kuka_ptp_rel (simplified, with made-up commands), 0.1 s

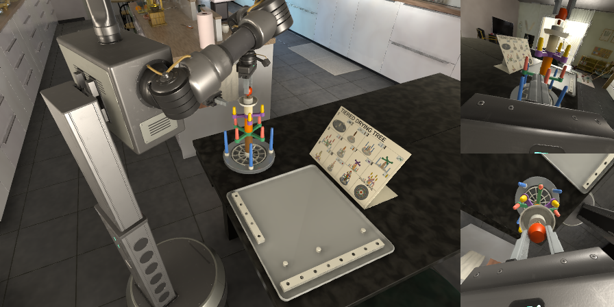R joints 108 5 -112 86 -70 19 56, 547 -59 1182, 0 1 -100, -90 -43 0, 33. L joints 49 25 -61 40 -59 61 5, 580 130 1028, 6 -100 0, -100 -6 0, 0. Torso joints 936. Base. Camera -272 -827 1753, 52 57 -64, 71 -70 -5

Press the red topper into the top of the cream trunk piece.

R: PTP_REL {A1 -0.44, A2 0.01, A3 -0.15, A4 -0.01, A5 0.22, A6 -0.43, A7 0.00}
R: GRIP(0.0)
L: PTP_REL {A1 -0.02, A2 0.01, A3 0.05, A4 0.04, A5 -0.02, A6 -0.05, A7 0.00}
L: GRIP(0.4)
